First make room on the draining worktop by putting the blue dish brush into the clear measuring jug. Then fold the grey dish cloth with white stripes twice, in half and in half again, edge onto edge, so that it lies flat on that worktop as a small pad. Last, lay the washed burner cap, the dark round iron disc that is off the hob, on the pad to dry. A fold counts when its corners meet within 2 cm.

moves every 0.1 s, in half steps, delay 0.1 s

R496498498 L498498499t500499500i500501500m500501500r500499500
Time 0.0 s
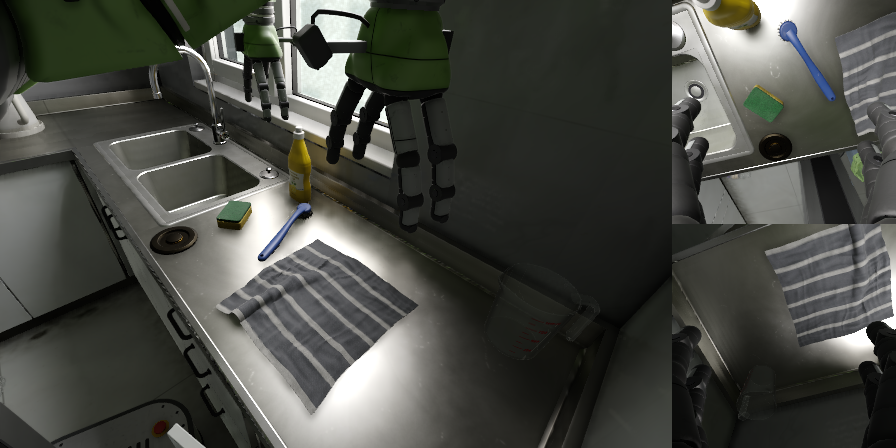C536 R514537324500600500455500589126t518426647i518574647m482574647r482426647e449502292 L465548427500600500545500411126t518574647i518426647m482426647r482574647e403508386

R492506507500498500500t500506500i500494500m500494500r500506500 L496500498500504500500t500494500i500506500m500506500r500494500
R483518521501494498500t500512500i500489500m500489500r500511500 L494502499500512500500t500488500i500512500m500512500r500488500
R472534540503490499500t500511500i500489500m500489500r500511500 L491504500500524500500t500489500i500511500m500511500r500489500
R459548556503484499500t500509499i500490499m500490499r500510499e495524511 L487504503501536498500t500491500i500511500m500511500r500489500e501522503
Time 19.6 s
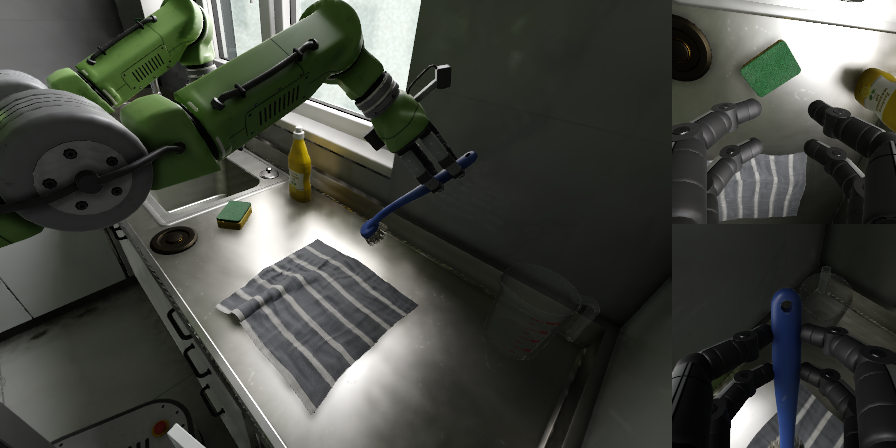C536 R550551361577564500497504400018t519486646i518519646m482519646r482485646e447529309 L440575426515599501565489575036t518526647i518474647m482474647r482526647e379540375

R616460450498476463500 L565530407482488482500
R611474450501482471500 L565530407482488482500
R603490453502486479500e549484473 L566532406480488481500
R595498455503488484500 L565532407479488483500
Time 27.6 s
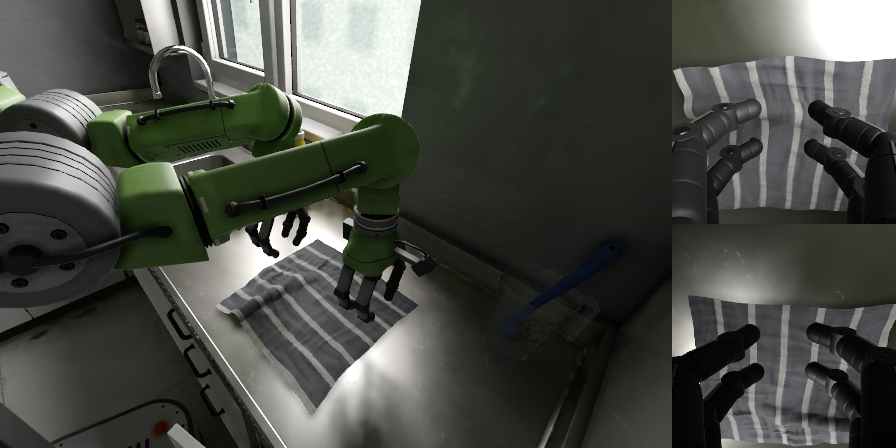C536 R518598335505600501432504426036t518474647i518526647m482526647r482474646e448532295 L478600373500600500570500571036t518526647i518474647m482474647r482526647e401543363

hold
R494500499
R498498499
hold
R498502499 L497502501
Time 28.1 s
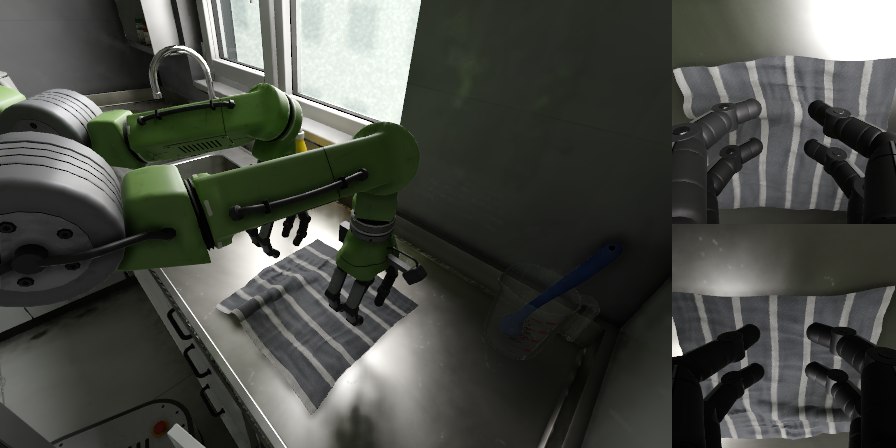C536 R515600335500600500430500429036t518474647i518526647m482526647r482474646e449532296 L478600373500600500570500571036t518526647i518474647m482474647r482526647e401542363

R499514502 L496516503500498500500
R497532505 L495534506500496500500
R498552508500502500500 L490552511500494500500
R499566511 L488566514500492500500
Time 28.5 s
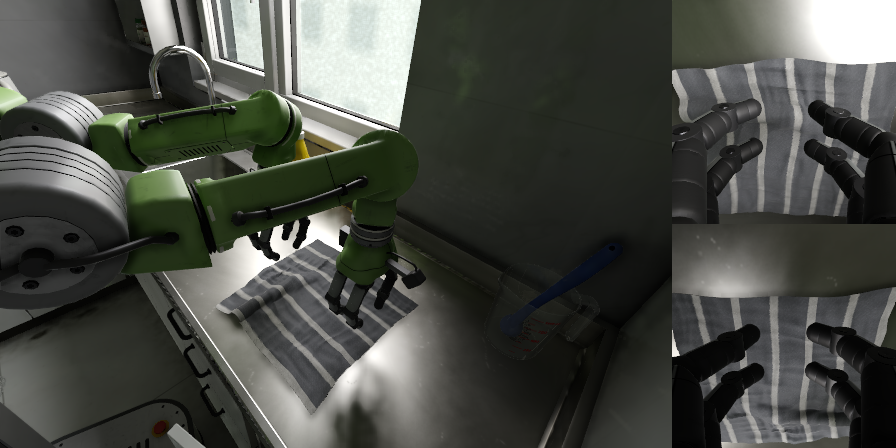C536 R516605336500600500430500429036t518474647i518526647m482526647r482474646e450535296 L477605374500600500569500573036t518526647i518474647m482474647r482526647e400545363

R499568511 L489568513500492500500
R498562508 L493562510501494498500
R498550504 L495550506501496498500
R497536501 L495538502
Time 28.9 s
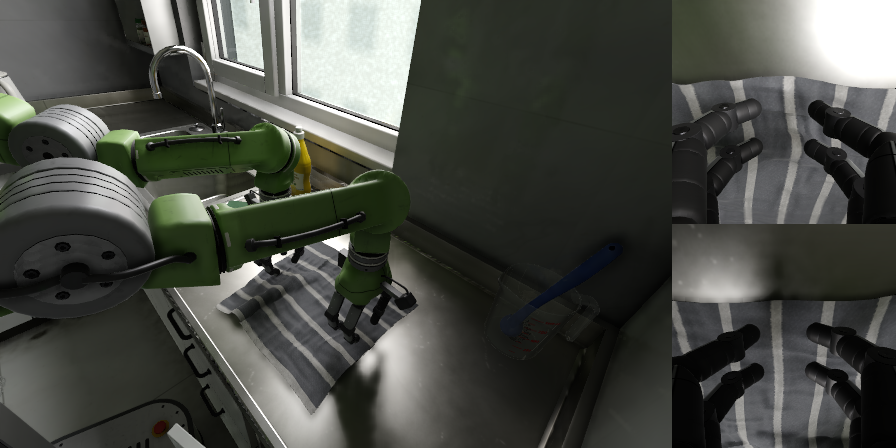C536 R516618338499600500429499429036t518474647i518526647m482526647r482474646e452540298 L476618376500600500565500576036t518526647i518474647m482474647r482526647e399550364

R496526498 L497526501
R498520499 L498520499
R498510499 L498512499
hold
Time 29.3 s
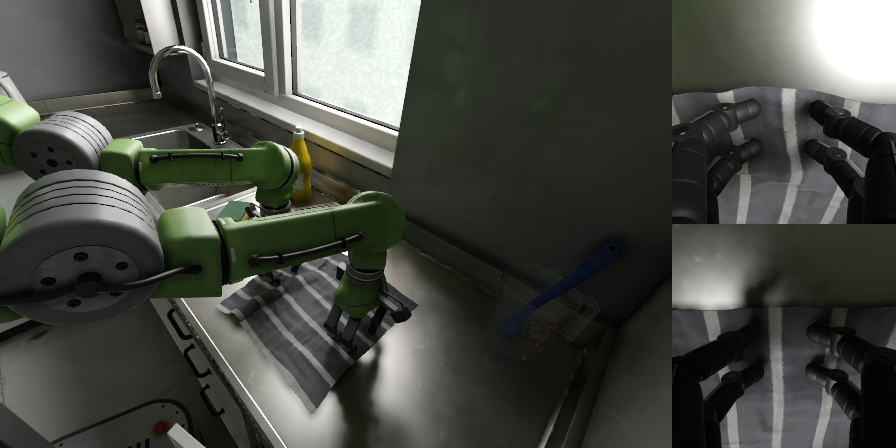C536 R516623338500600500429500429036t518474647i518526646m482526646r482474646e452541299 L476623376500600500565500576036t518526647i518474646m482474646r482526646e400551364

R496504498
hold
Rt500503500i500498500m500498500r500502500 Lt500497500i500502500m500502500r500498500
R498506499t500505500i500495500m500495500r500505500 Lt500495500i500504500m500504500r500495500
R498508499t500505500 L496508498t500495500
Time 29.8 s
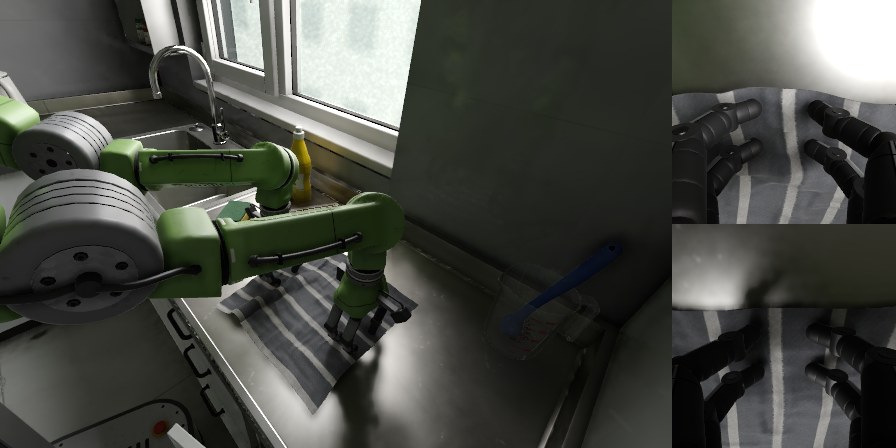C536 R516624338500600500429500429032t518477647i518524646m482524646r482476646e452541299 L476623376500600500565500576032t518524647i518476646m482476646r482524646e400551364

Rt500505500i500496500m500496500r500505500 Lt500495500i500504500m500504500r500496500
Rt500505500i500496500m500496500r500504500 Lt500495500i500504500m500504500r500496500
Rt500505500i500496500m500496500r500504500 Lt500495500r500496500
Rt500504500r500504500 Lt500495500i500503501m500504501r500496500
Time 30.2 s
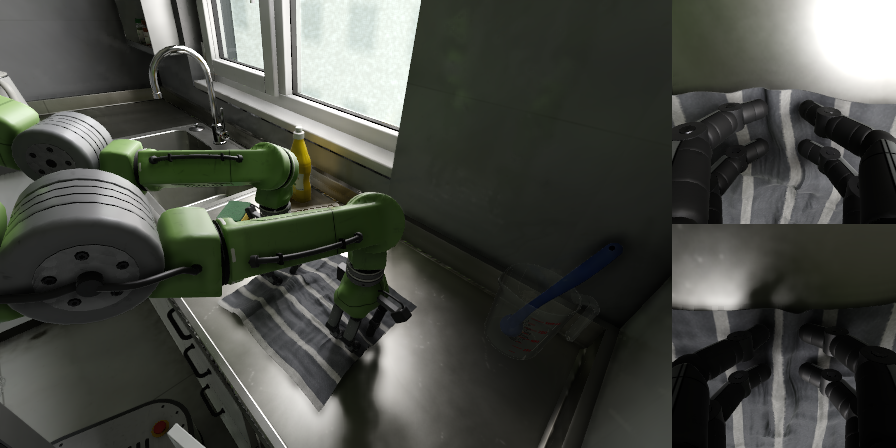C536 R516624338500600500429500429020t518483646i518518646m482519646r482482646e452541299 L476623376500600500565499576021t518517646i518481646m482480646r482519646e400551364

Rt500504501i500497501m500497501r500504501 Lt500496501i500503501r500496501
Rt500504501i500497501m500497501r500504501 Lt500496501i500503501m500504501r500496501
Rt500504500i500496500m500496500r500504500 Lt500495500i500504500m500504500r500496500
Rt500505500i500495500m500495500r500505500 L496508500t500494500i500504500m500505500r500495500
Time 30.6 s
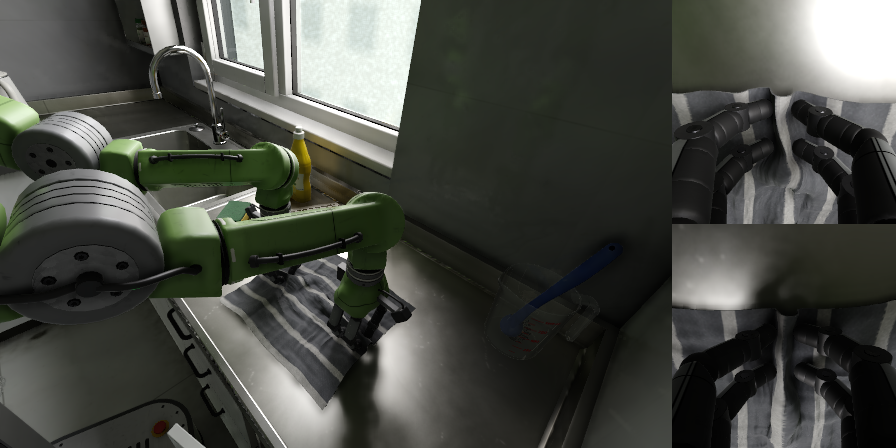C536 R516624338500600501429501429010t518489647i518515646m482515646r482487647e452541299 L476623376501600500565499576011t518511647i518485646m482485646r482514647e400551364

Rt500505500i500496500m500496500r500505500 Lt500495500i500504500m500505500r500495500
Rt500504500i500496500m500496500r500504500 Lt500495500i500504500m500504500r500495500
Rt500504500i500496500m500496500r500504500 Lt500495500i500504500m500504500r500495500
Rt500504500i500496500m500496500r500504500 Lt500495500m500504500r500496500
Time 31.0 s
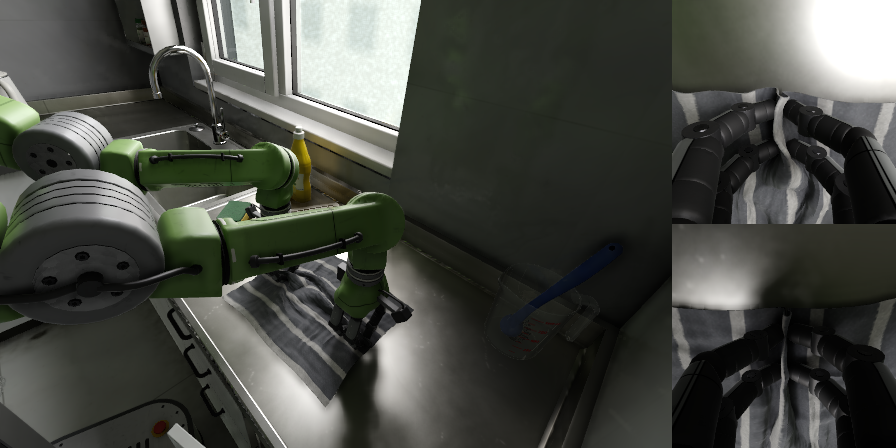C536 R516624338500600500429501429001t518494647i518511646m482510646r482492646e452541299 L476623377501600500565499576001t518505647i518488646m482490646r482508646e400551364

Rt500499500m500496500r500504500 Lt500500499i500504500m500504500r500495500
Ri500499500m500495500r500505500 Lt500501500i500501500m500505500r500495500
Rr500506500 Lm500506500r500494500
Rt500504499i500496498m500496498r500505498 Lt500497499i500503499m500504498r500495498
R495506497t500509497i500490496m500489495r500511495 L496508498t500491496i500511496m500511495r500488494
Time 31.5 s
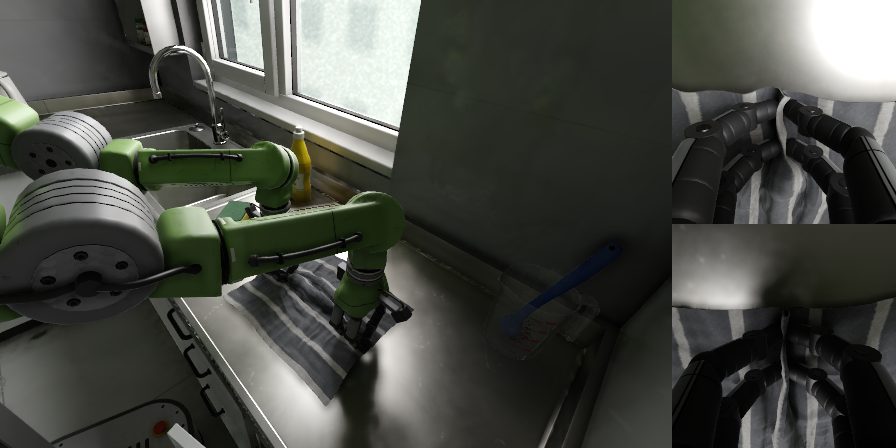C536 R516623338500600501429501429002t518492647i518510647m482510648r482493648e452541299 L476623377501600500565499576002t518506647i518489647m482491648r482507648e400551364

R497492496t500512495i500484493m500483492r500517491 L497492501501504503500t500487494i500517493m500517491r500482491
R501470498t500513494i500482492m500482491r500518491 L497470505501508503500t500487494i500518492m500519491r500481490
R504446500501500498500 L502448510503510499500
R505434503503498495500 L504436511504510497500
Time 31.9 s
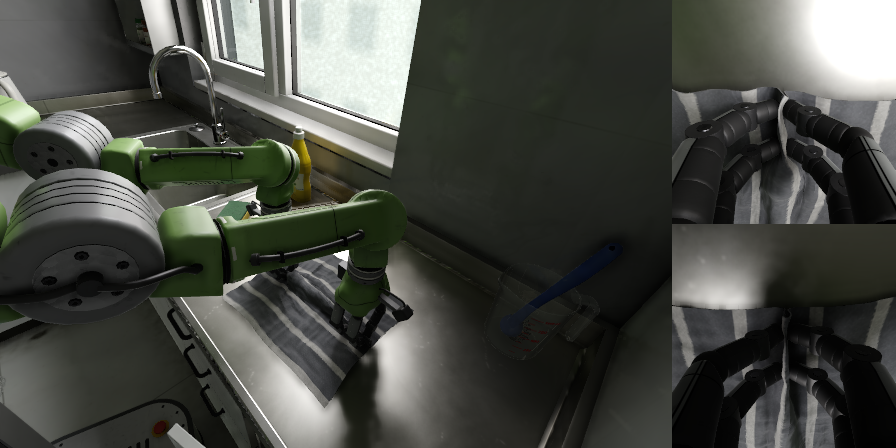C536 R516621338500600500429500429000t518494647i518510647m482509647r482493647e452540298 L476621377500600500567500574000t518505647i518489647m482491647r482507647e400550364

R508430506505498494500 L507430512505506494500
R510428512505500494500 L509428513506502492500
R514426516508500493500 L513426515508502493500
R516426517509500491500 L516426517508500493500
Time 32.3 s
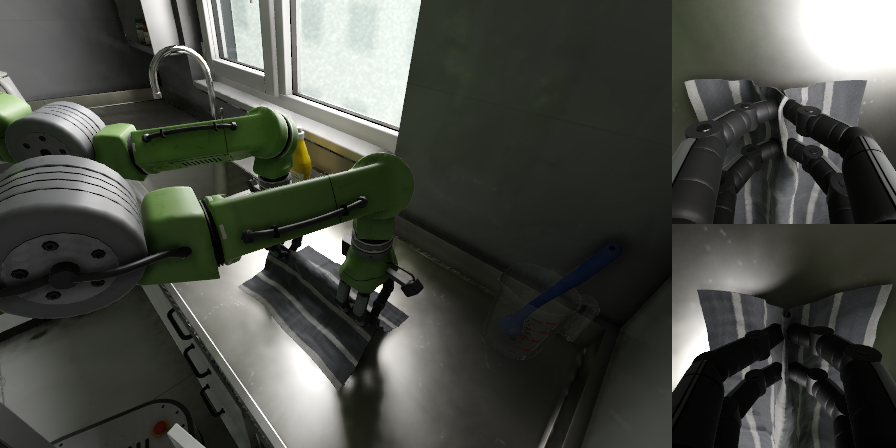C536 R519607339504600504430505429000t518494647i518510647m482509647r482493647e450537297 L478607380504600504570494571000t518505647i518489647m482491647r482507647e399547364

R514426516509500491500 L516428517509500491500
R514428513508500493500 L513430515509500491500
R510438512507500495500 L510440512508500493500
R508452511507500495500 L508452511506500496500
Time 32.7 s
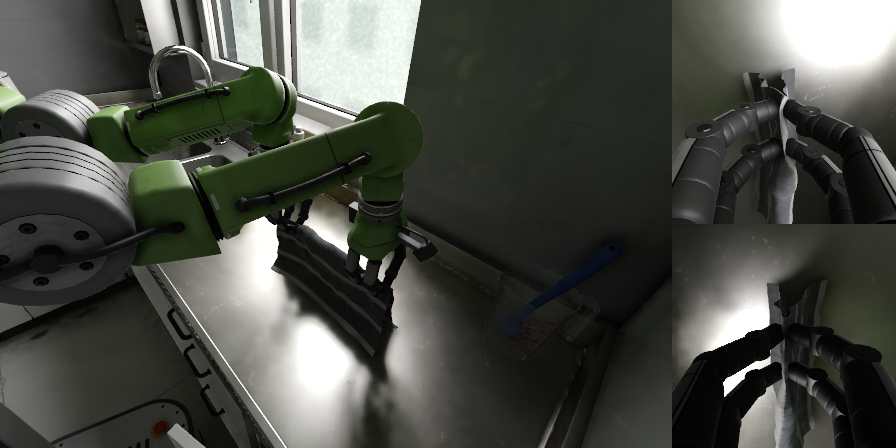C536 R522592343510599510430514430000t518494647i518510647m482509647r482493647e450533297 L482592384510599510570486570000t518505647i518489647m482491647r482507647e400543365

R504474506 L504474506504500497500
L499490502
hold
hold
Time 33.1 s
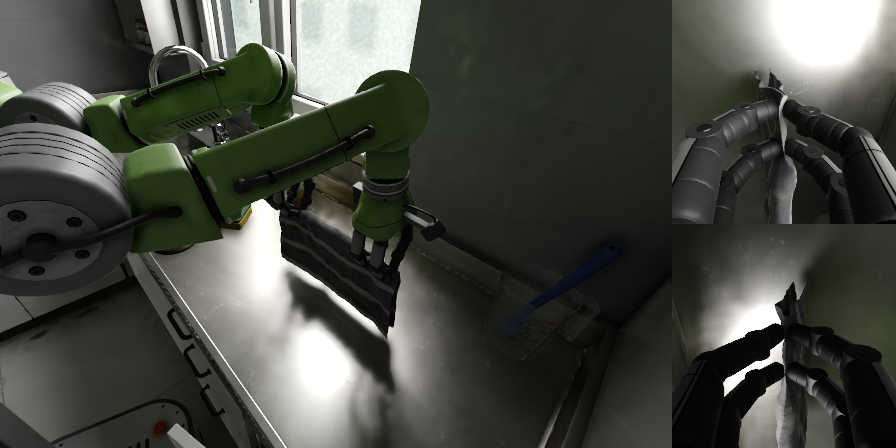C536 R524586345512598513431518430000t518494647i518510647m482509647r482493647e450531297 L483586385513598513569482570000t518505647i518489647m482491647r482507647e400541365

hold
hold
hold
hold
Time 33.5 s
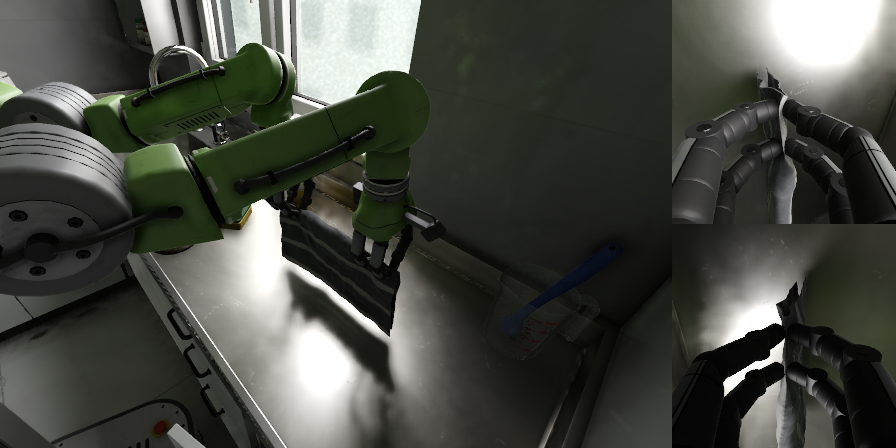C536 R524586345512598513431518430000t518494647i518510647m482509647r482493647e450531297 L483586385513598513569482570000t518505647i518489647m482491647r482507647e400541365

hold
hold
hold
L496498498
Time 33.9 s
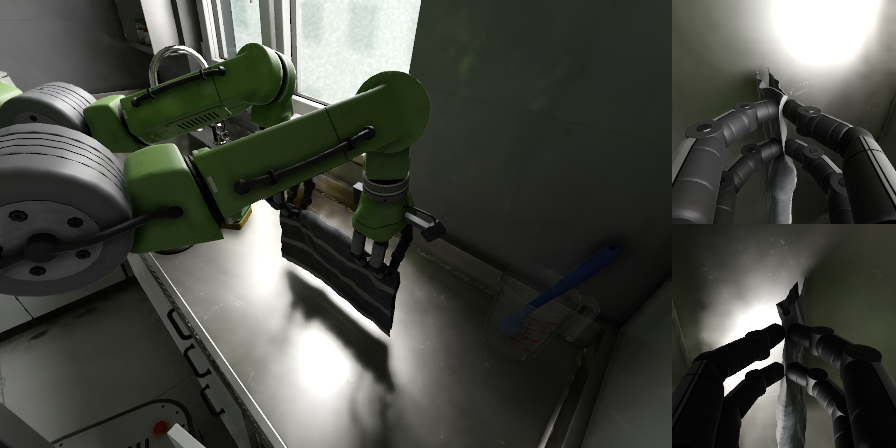C536 R524586345512598513431518430000t518494647i518510647m482509647r482493647e450531297 L483586385513598513569482570000t518505647i518489647m482491647r482507647e400541365

R491506491501500498500 L491506491503500499500
R478518480504500493500 L478518480504500495500
R465528467507500490500 L465528467508500493500
R455528456508500488500 L453528455510500489500
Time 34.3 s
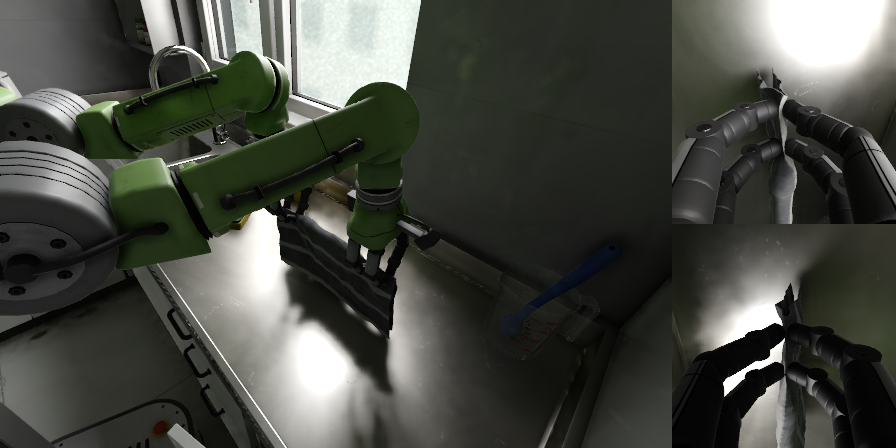C536 R522589342515598514431521430000t518494647i518510647m482509647r482493647e447534295 L481589383514598515569479570000t518505647i518489647m482491647r482507647e398542363

R448530448508500488500 L447530449510500489500
R446532447507500490500 L447532449509500491500
R447536449504502491500 L449536450508500493500
R450542451504502491500 L450542451507500495500
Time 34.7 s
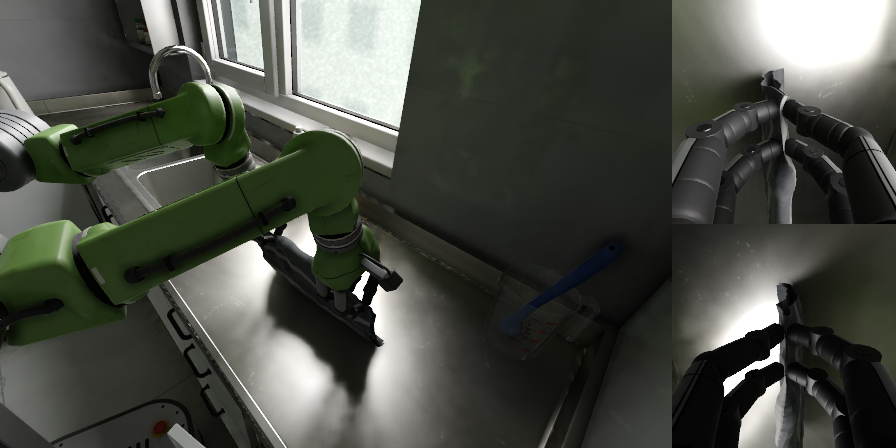C536 R511595332523595520433530432000t518494647i518510647m482509647r482493647e432543284 L470595373521595522567470568000t518505647i518490646m482491647r482507647e383549359

R451548454504502491500e425520457 L452548452507500495500
R453550455504500491500e459504475 L453550455508500493500e442528496
R457552457507500490500 L455552456508500493500
R458554459507502490500 L459554460506500492500
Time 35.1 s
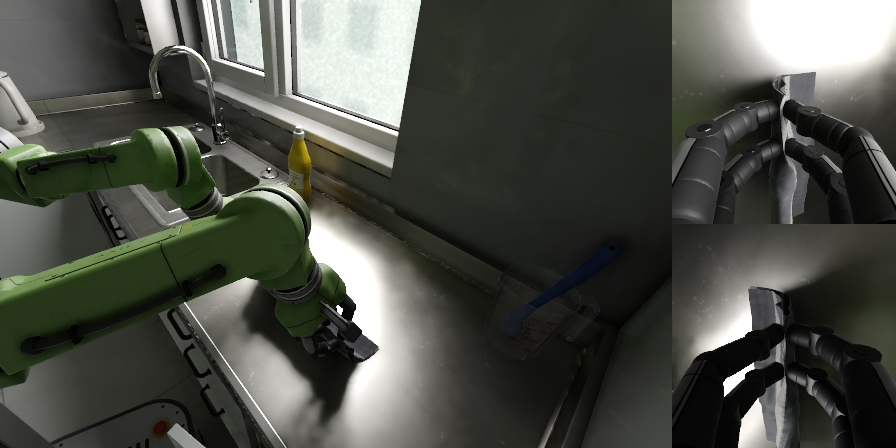C536 R501606322530593524435538434000t518494647i518510647m482509647r482493647e413548274 L460606362526592528565462566000t518505647i518490646m482491647r482507647e367556357

R462552464507502490500 L466552465506500492500
R469550472504500491500 L468550471506500492500
R473548473504500493500 L472546475505500494500
R476538477503502495500 L476538477
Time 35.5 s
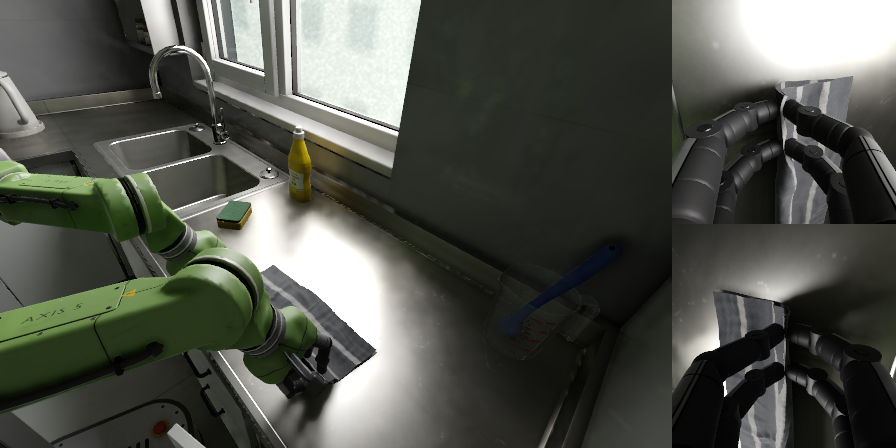C536 R495616316535590527437544436000t518494647i518510647m482509647r482493647e404551269 L454616356531590532563456564000t518505647i518490646m482491647r482507647e362558358

R480526481 L480528481501502498500
R489512490501500498500 L487514489
L495504496500500500500
hold
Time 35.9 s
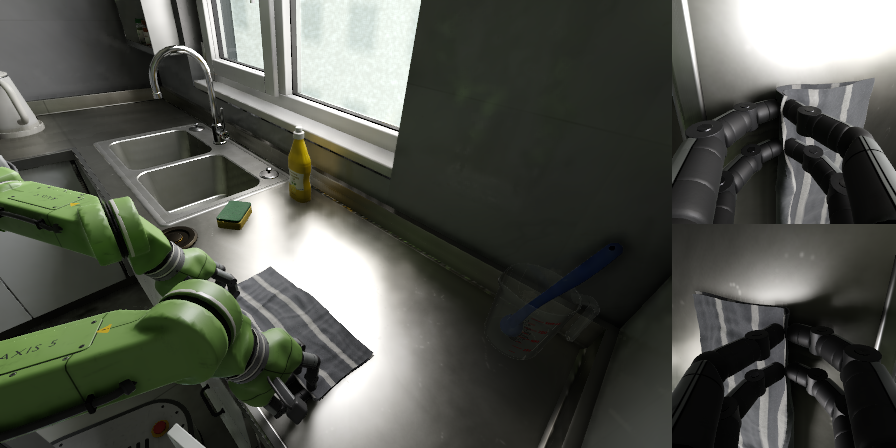C536 R492620313537589528437546437000t518494647i518510647m482509647r482493647e398559267 L451620353532589532563454563000t518505647i518490646m482491647r482507647e358560359

hold
hold
hold
L499498502
R500498500
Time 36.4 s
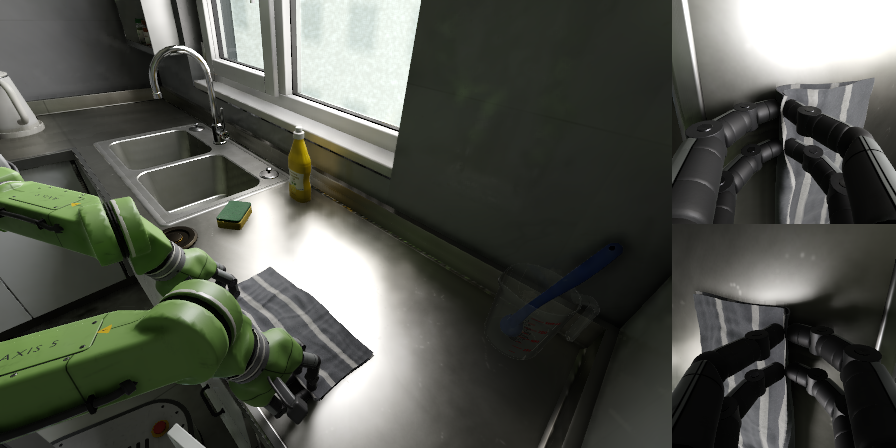C536 R492620313537589527437546437000t518494647i518510647m482509647r482493647e398560267 L451620353532589532563454563000t518505647i518490646m482491647r482507647e359560359

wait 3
Rt500511494i500484492m500484492r500516491 Lt500489494i500516493m500517492r500482491
Rt500501497i500494496m500494496r500505495 Lt500499497i500506496m500506496r500494495
Rt500487499i500509499m500509499r500489499 Lt500514499i500491499m500490499r500511498
Rt500481500i500516500m500517500r500482500 Lt500520500i500484501m500483500r500519500
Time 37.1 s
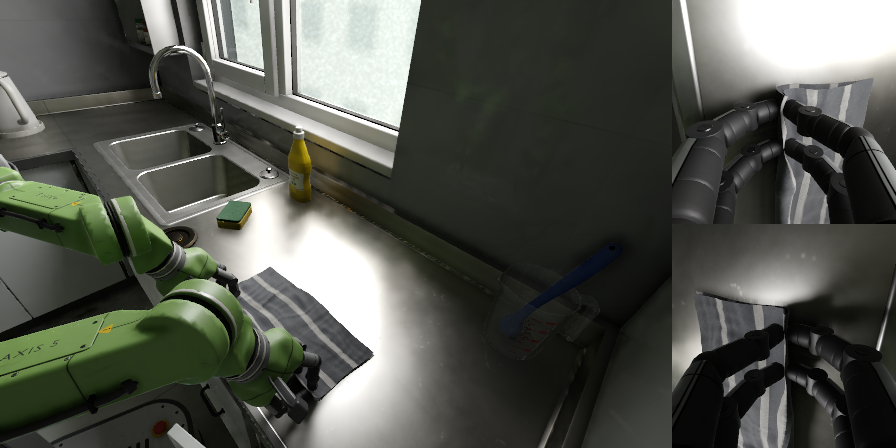C536 R492620313537589527437546437000t518493646i518510646m482509646r482493647e398560267 L451620353532589532562454563000t518506647i518490646m482492647r482507647e359559359

Rt500482501i500517501m500518501r500481501 Lt500518501i500483502m500481501r500520501
Rt500491501i500510501m500511501r500489501 Lt500509500i500490501m500489501r500512501
Lr500504500
Rm500501500
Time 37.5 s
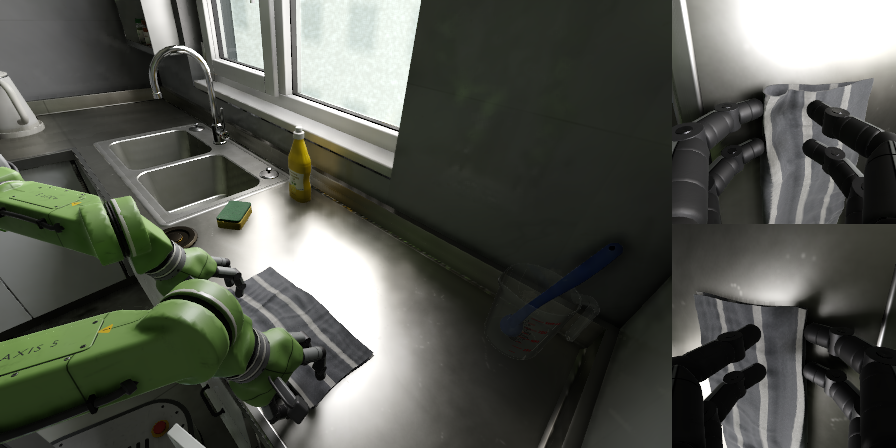C536 R492620313537589527437546437036t518473647i518526646m482526646r482474647e398560267 L451620353532589532563454563036t518526646i518474647m482474647r482527647e359559359

hold
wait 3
R498478499496500503500 L498478499496500503500t500505500i500495500m500495500r500505500
R497458501494502508500 L498458504492498507500t500510500i500490500m500490500r500510500
R495444506494510513500 L498446528488490507500t500515500i500485500m500485500r500515500
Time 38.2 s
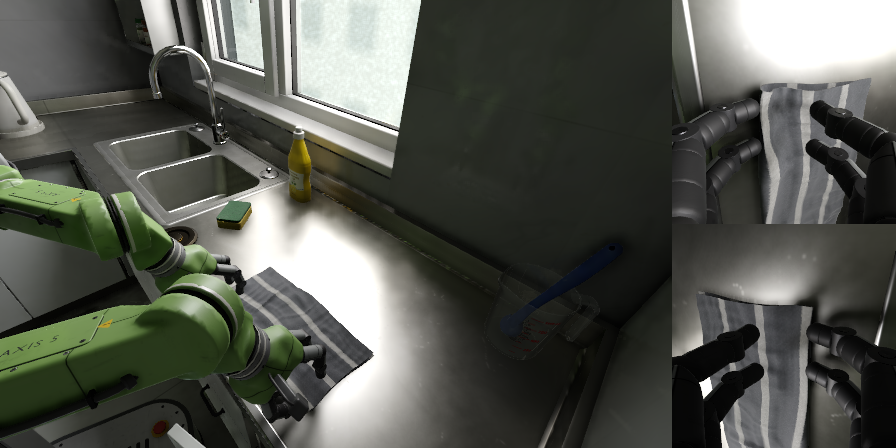C536 R492617313536590526437544436037t518473647i518526646m482526646r482474647e398559267 L451618353531590531563456564042t518529646i518471647m482471647r482529647e359559359

R491446513494520517500 L497450556483480507500t500517500i500483500m500483500r500517500
R489456522499532520500 L496464589480468504500t500517500i500482500m500482500r500518500
R486470529504540520500 L498478613480458499500t500517500i500482500m500482500r500518500
R485478531506546521500 L491488623481454497500t500517500i500482500m500482500r500518500
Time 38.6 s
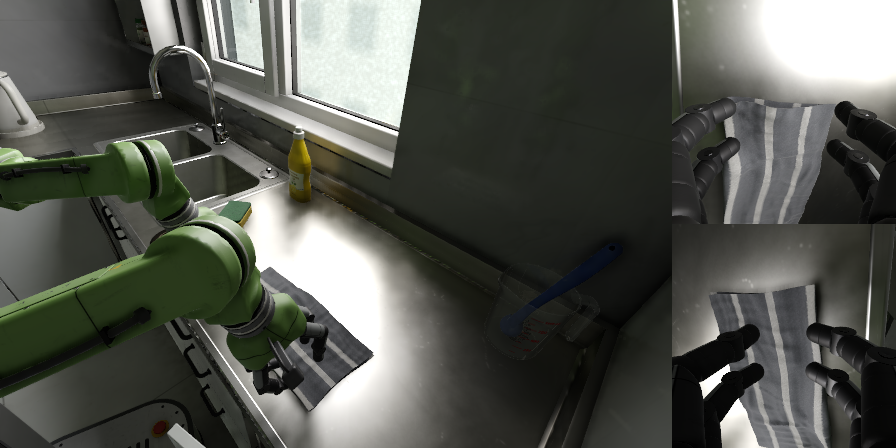C536 R490607316528594518419533451037t518473647i518526646m482526646r482474647e405556270 L451609370522595523549469582089t518553647i518448647m482448647r482552647e360556358

R484480532506548521500 L484488619483454498500t500518500i500482500m500482500r500518500
R484482532505550518500 L475488615485452499500t500511500i500486499m500486499r500514499
R483484530505548518500 L469488609485452499500t500508499
R483484530503548517500 L461488606487452500500t500504500
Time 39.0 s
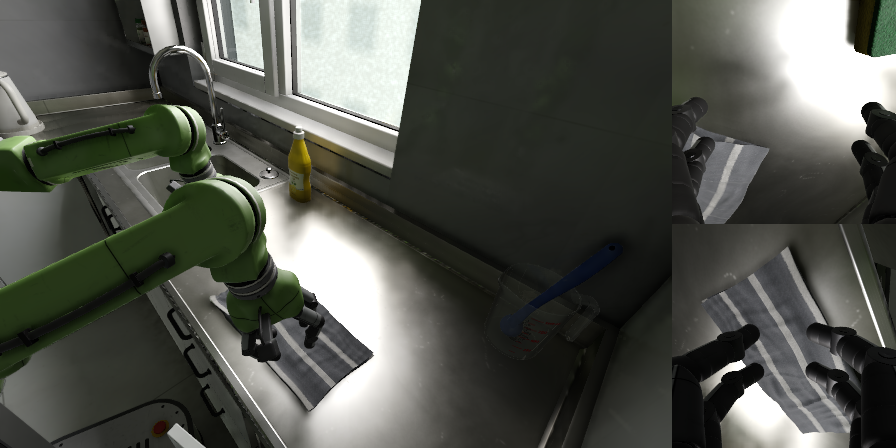C536 R487604323520597513404522484037t518473647i518526646m482526646r482474647e410555273 L446607394516597516518481596125t518571647i518429647m482429647r482571647e363554359

R483486530502550519500 L454488602486452502500t500501500
R484486532501550516500 L447490599487452503500i500499500m500499500
R484488532501550516500 L440488595487452503500
R483490530499550515500 L434488590489452504500
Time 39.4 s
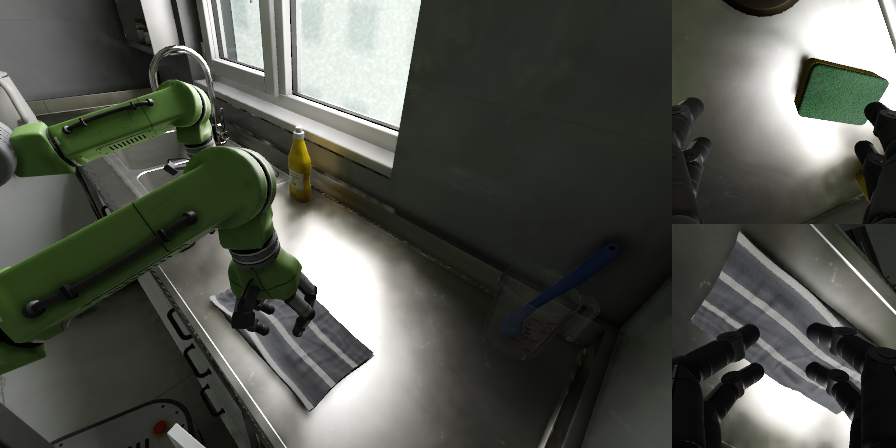C536 R483601329512599508402511519037t518473647i518526646m482526646r482474647e416554278 L435605415510599510484491598126t518572647i518428646m482428646r482571646e367551363

R483490530497550514500 L428488587488452505500
R485492531498550513500 L419490583490452506500
R485494531497548512500 L416488581490454506500
R486496524497542512500 L417490573492456507500
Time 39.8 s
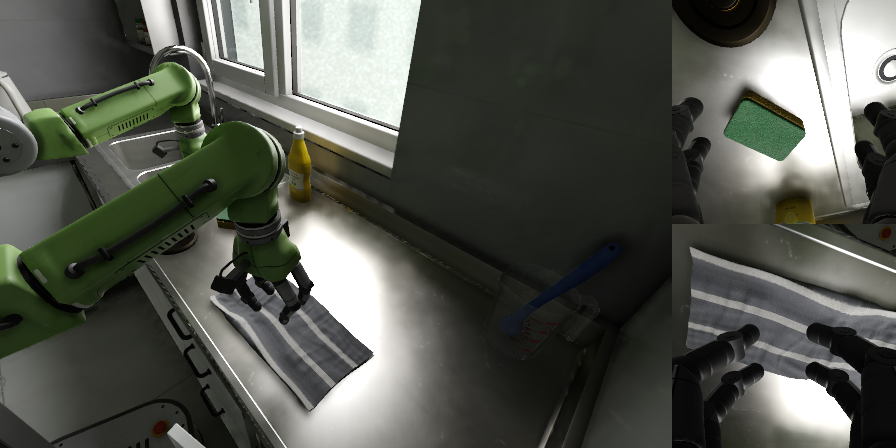C536 R481600335506600503413503549037t518473647i518526646m482526646r482474647e419553282 L421603430505600505455498590126t518572647i518428646m482428646r482571646e369549367

R488496521496536509500 L424490563492460507500
R490498515497528505500 L440492544495470506500
R493498510498518504500 L461492530498482504500
R496498503501510503500 L480494514501490503500
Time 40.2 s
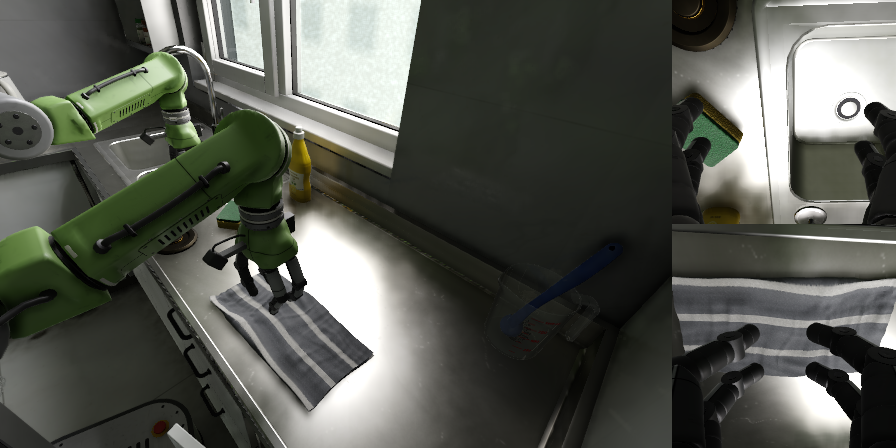C536 R478600340500600499428501569037t518473647i518526646m482526646r482474647e423552287 L407601443501600500434501575126t518572647i518428646m482428646r482571646e370546375

hold
hold
hold
hold
